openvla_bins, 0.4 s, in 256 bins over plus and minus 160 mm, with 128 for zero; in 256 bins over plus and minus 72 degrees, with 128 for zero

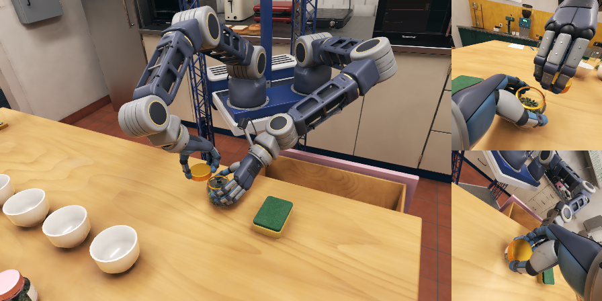R -63 46 765, 8 83 56, 80 -39 46, 46, tips 13 11 105, 18 69 105, 3 70 105, -11 63 102. L -20 90 790, -81 46 37, 5 -56 83, 60, tips 14 -3 105, 18 -73 105, 3 -77 105, -11 -76 102. Camera 1456, -7 -83 -56

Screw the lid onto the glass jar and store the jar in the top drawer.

128 128 128 128 128 128 99 128 128 128 128 128 128 128 128 128 128 128 128 128 128 128 128 127 129 237 127 131 128 128 123 128 128 126 128 128 126 128
